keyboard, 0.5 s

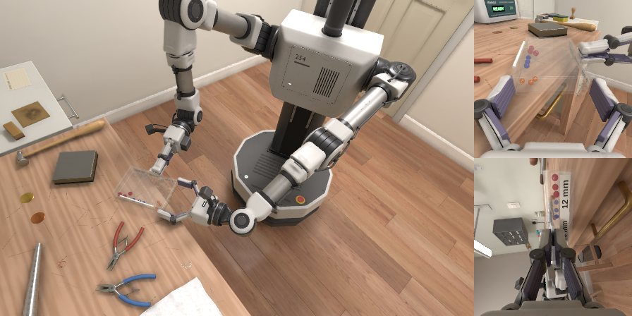R -163 664 474, -32 14 -94, 4 99 13, 3. L -123 681 397, -93 7 35, 35 0 93, 96. Camera 694, 8 78 62, 100 -10 0

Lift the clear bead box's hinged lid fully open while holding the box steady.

R> d2 s4 e2 x3
